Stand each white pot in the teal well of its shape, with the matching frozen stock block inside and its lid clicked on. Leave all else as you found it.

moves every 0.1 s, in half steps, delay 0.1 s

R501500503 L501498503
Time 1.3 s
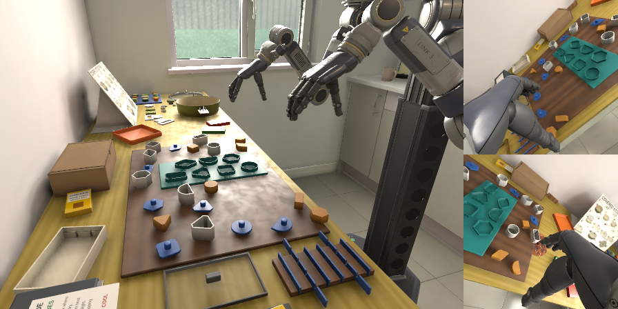C524 R515557507500600500401500487096t515488623i521606624m504606625r487607622l472604602e586559544 L549544413500600500599500513096t515512623i521394624m504394625r487393622l472396602e627544390

B502503502
B507510508
L503500499 B515521515
B522531522
B527539529
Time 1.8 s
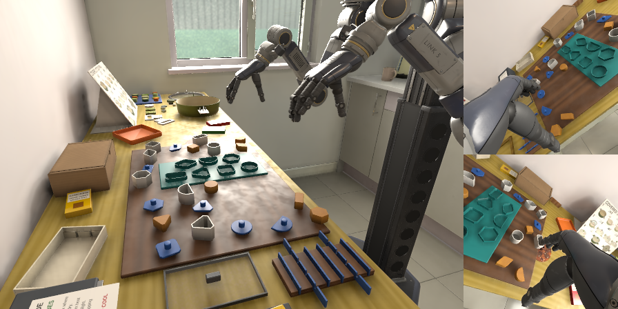C524 R510557494500600499401500483096t515488623i521606624m504606625r487607622l472604602e579559533 L548544402500600500599500517096t515512623i521394624m504394625r487393622l472396602e627544380

B531545534
B534550536
B536552537
B535552538
L504498502 B534549537
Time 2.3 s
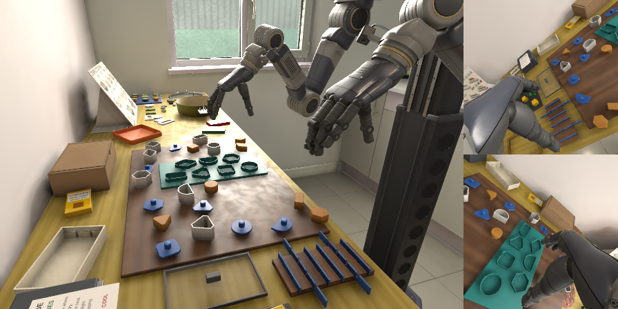C524 R498557444500600500405500469096t515488623i521606624m504606625r487607622l472604602e561559494 L548544358500600500595499530096t515512623i521394624m504394625r487393622l472396602e629544349

B531545533
B526539528
B521530522
B515520516
B507510508
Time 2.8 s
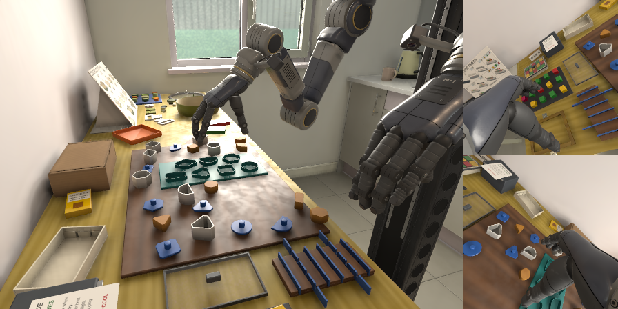C524 R494557410500600501408500461096t515488623i521606624m504606625r487607622l472604602e553559468 L552545328500600501592499539096t515512623i521394624m504394625r487393622l472396602e633544329

hold
hold
hold
hold
R500500493
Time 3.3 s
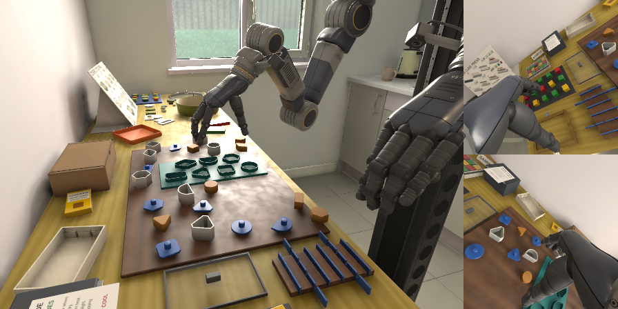C524 R494557409500600500408500460096t515488623i521606624m504606625r487607622l472604602e552559464 L553544328500600500592500540096t515512623i521394624m504394625r487393622l472396602e634544326

hold
hold
hold
hold
hold
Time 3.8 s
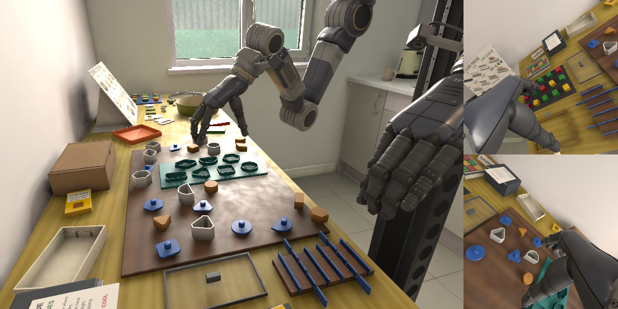C524 R494557408500600500408500460096t515488623i521606624m504606625r487607622l472604602e552559464 L553544327500600500592500540096t515512623i521394624m504394625r487393622l472396602e634544326

E490503
E465512
E432523
E403532
E389537
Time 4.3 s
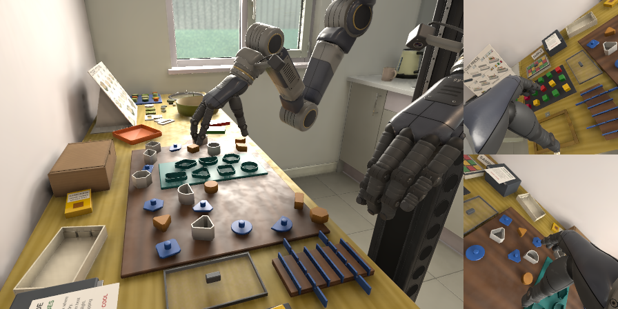C524 R494557408500600500408500460096t515488623i521606624m504606625r487607622l472604602e552559464 L553544327500600501592499540096t515512623i521394624m504394625r487393622l472396602e634544326

E395535
E419527
hold
hold
hold
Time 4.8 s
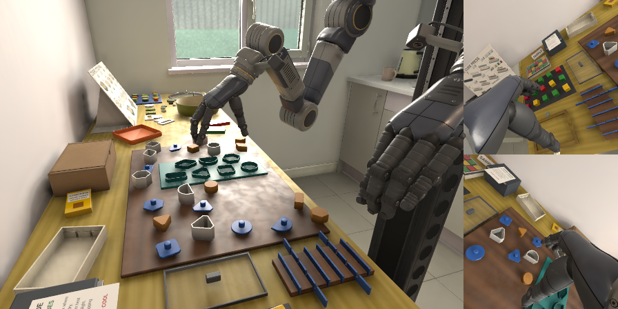C524 R494557408500600500408500460096t515488623i521606624m504606625r487607622l472604602e552559464 L553544327500600500592499540096t515512623i521394624m504394625r487393622l472396602e634544326

hold
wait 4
Ri501500500r500495501
Rm501500500r500472499l501485506
Ri502500500m502500500r501440477l505454502
Rr502442452l507437477
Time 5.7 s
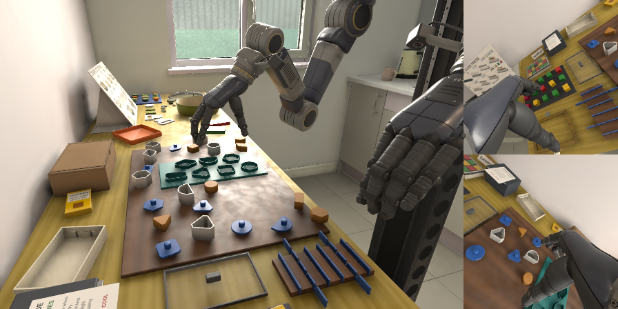C524 R494557408500600500408500460096t515488623i522605624m504606625r487597623l472601604e552559464 L553544327500600500592499540096t515512623i521394624m504394625r487393622l472396602e634544326

Rr505468448l506454454
Rr502494469l504483458
Rr500500489l501499481
Rl500502495
R498504502t500506501i500490501m500493500r500500499l501501497
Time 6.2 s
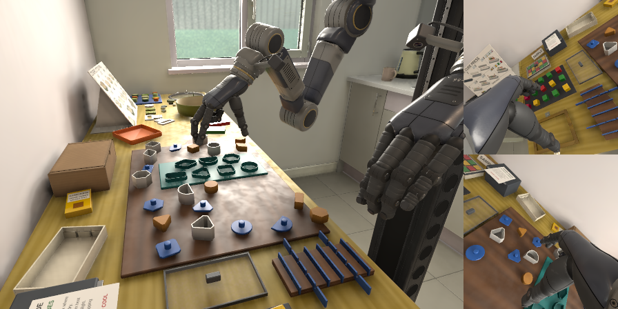C524 R494557408500600500408500460096t515488623i523606624m506606625r490540567l478538562e552559464 L553544327500600500592499540096t515512623i521394624m504394625r487393622l472396602e634544326

R490518502t500512501i500485501m500488500r500500499
R482530502t500513501i501487500m500488500
R474536502t500513500i501489500m500488500
R466536500t500512500i500488500m500488500
R456538501t500513500i500488500m500488500
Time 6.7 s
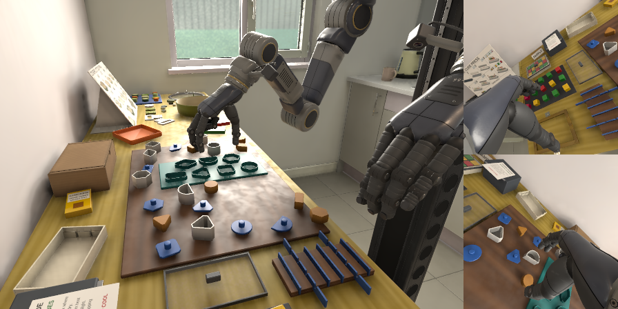C524 R489564408500600500408500460069t515504624i524587625m506590625r490540566l479539560e553560465 L553544327500600500592500540096t515512623i521394624m504394625r487393622l472396602e634544326

R450540501t500511500i500495500m500489500
R448540501t500504500i500497500m501495500
R452538501t500503500m501496500
R456538501t500504500i500496500
R462538500t500501500i500499500
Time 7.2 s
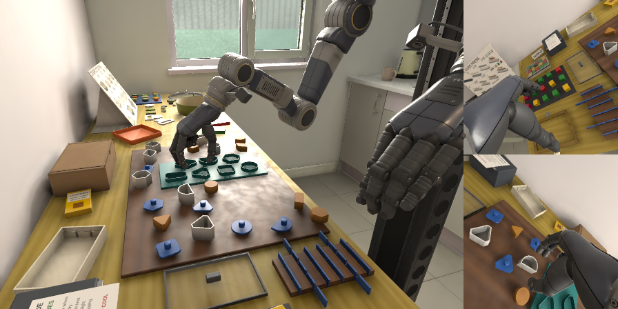C524 R475575407501600500408501460047t515516624i524578625m507578625r490540566l479539560e550558465 L553544327500600500592499540096t515512623i521394624m504394625r487393622l472396602e634544326

R474538502
R486534502t500499500
R494528502
R496522502
R500516502
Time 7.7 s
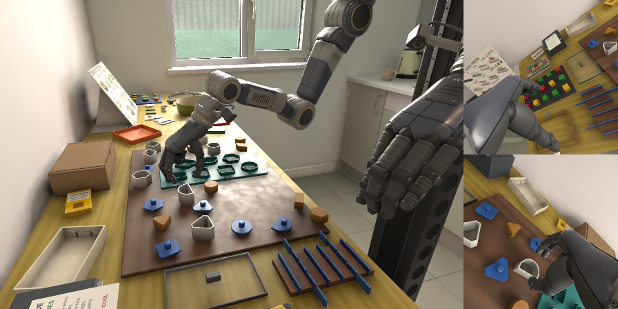C524 R470584407500600500408500460045t515517624i524577625m507577625r490540566l479539560e550559465 L553544327500600500592499540096t515512623i521394624m504394625r487393622l472396602e634544326

R502510502
R502504502
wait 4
R502498502
hold
hold
R502512502
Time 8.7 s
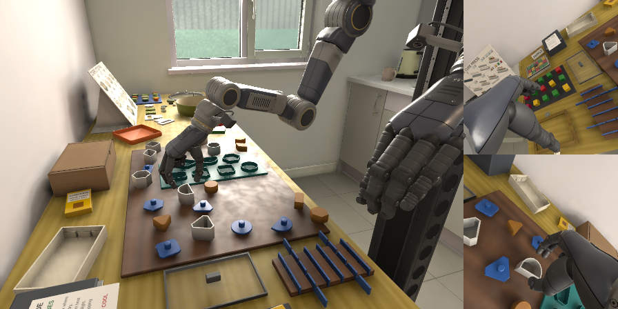C524 R470586407500600500408500460045t515517624i524577625m507577625r490540566l479539560e551559466 L553544327500600500592499540096t515512623i521394624m504394625r487393622l472396602e634544326

R502526502t500504500i500496500m500496500
R502530502t500505500i500495500m500495500
R502526502t500505500i500495500m500495500
R500516500t500504500i500495500m500495500
R500508502t500504500i500495500m500495500
